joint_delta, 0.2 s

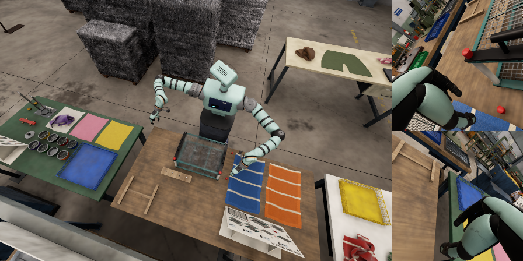R joints -4 96 27 123 102 -103 98, 409 -441 1088, 1 0 -100, 85 -53 0, 21, tips 13 16 105, 13 63 105, 5 37 62. L joints 65 69 -54 97 96 -64 28, 568 244 969, -1 0 -100, -85 53 1, 21, tips 13 -15 105, 13 -61 105, 5 -37 62. Torso joints 250. Base. Camera 1002 70 2125, -51 -15 -85, -32 95 2

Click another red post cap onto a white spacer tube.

R499499501500501499500501t500500500i500500500m500500500 L468470493485450541479493t501494499i501506499m500500500 B500500500
